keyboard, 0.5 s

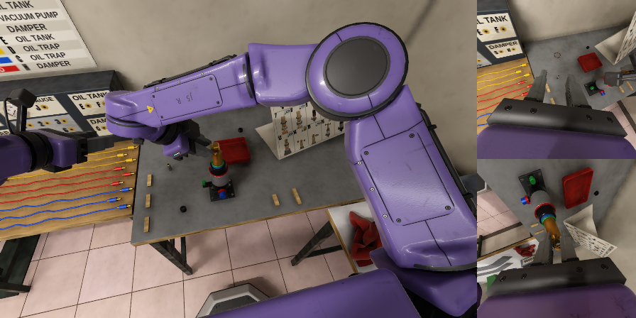R -85 412 348, 48 82 32, -20 -25 95, 19. L -325 362 331, 23 61 76, 95 0 -30, 39. Base. Camera 651, 0 80 60, 100 0 0

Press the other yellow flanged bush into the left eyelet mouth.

R> d3 x8
